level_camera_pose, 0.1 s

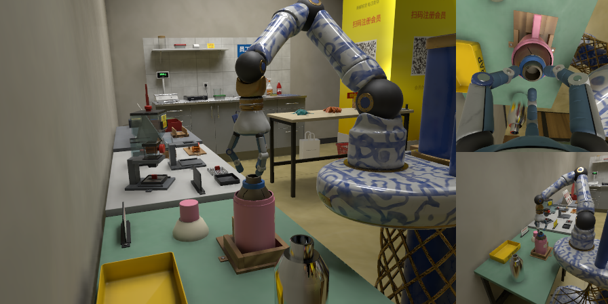R 55 229 827, 0 100 1, 100 0 -10, 46, tips 0 -31 147, 26 15 147, -27 16 147. Base. Camera 475, -1 22 98, 100 4 0
R514557457500600501600500490046t500500500i500500500m500500500 B500500500

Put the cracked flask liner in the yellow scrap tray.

R514562457500600501600500490030t500508497i490494496m510494496
